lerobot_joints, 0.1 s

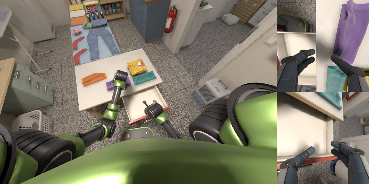R joints -27 -33 130 3 -79 81, 344 -171 905, 58 -37 -73, 29 -74 60, 42, tips 0 -30 145, 12 29 147, -12 29 147. L joints -23 12 99 -20 -78 -149, 553 59 941, -3 0 -100, 99 17 -3, 41, tips 0 29 145, 12 -28 147, -12 -28 147. Torso joints 698. Base. Head -9 63. Camera 94 -10 1683, 45 -7 -89, -15 -99 0
{"right_j1.pos": -27.3, "right_j2.pos": -32.6, "right_j3.pos": 130.1, "right_j4.pos": 3.4, "right_j5.pos": -78.8, "right_j6.pos": 80.9, "right_grip.pos": 33, "right_thumb_x.pos": 0.0, "right_thumb_y.pos": -30.1, "right_thumb_z.pos": 145.5, "right_index_x.pos": 11.5, "right_index_y.pos": 29.3, "right_index_z.pos": 147.1, "right_middle_x.pos": -11.5, "right_middle_y.pos": 28.6, "right_middle_z.pos": 147.1, "left_j1.pos": -23.0, "left_j2.pos": 11.6, "left_j3.pos": 99.4, "left_j4.pos": -20.2, "left_j5.pos": -78.3, "left_j6.pos": -149.2, "left_grip.pos": 32, "left_thumb_x.pos": 0.0, "left_thumb_y.pos": 29.4, "left_thumb_z.pos": 145.3, "left_index_x.pos": 11.5, "left_index_y.pos": -28.5, "left_index_z.pos": 146.7, "left_middle_x.pos": -11.5, "left_middle_y.pos": -28.3, "left_middle_z.pos": 146.6, "t1.pos": 697.8, "forward.pos": 0.0, "left.pos": 0.0, "turn_left.pos": 0.0, "pan.pos": -8.7, "tilt.pos": 63.0}

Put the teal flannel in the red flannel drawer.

{"right_j1.pos": -22.3, "right_j2.pos": -26.8, "right_j3.pos": 128.0, "right_j4.pos": 5.0, "right_j5.pos": -79.9, "right_j6.pos": 88.3, "right_grip.pos": 33, "right_thumb_x.pos": 0.0, "right_thumb_y.pos": -30.1, "right_thumb_z.pos": 145.4, "right_index_x.pos": 11.5, "right_index_y.pos": 29.7, "right_index_z.pos": 146.9, "right_middle_x.pos": -11.5, "right_middle_y.pos": 28.5, "right_middle_z.pos": 147.2, "left_j1.pos": -23.0, "left_j2.pos": 11.6, "left_j3.pos": 99.4, "left_j4.pos": -20.2, "left_j5.pos": -78.4, "left_j6.pos": -149.2, "left_grip.pos": 32, "left_thumb_x.pos": 0.0, "left_thumb_y.pos": 29.4, "left_thumb_z.pos": 145.2, "left_index_x.pos": 11.5, "left_index_y.pos": -28.7, "left_index_z.pos": 146.4, "left_middle_x.pos": -11.5, "left_middle_y.pos": -28.4, "left_middle_z.pos": 146.2, "t1.pos": 697.8, "forward.pos": 0.0, "left.pos": 0.0, "turn_left.pos": 0.0, "pan.pos": -8.7, "tilt.pos": 63.0}
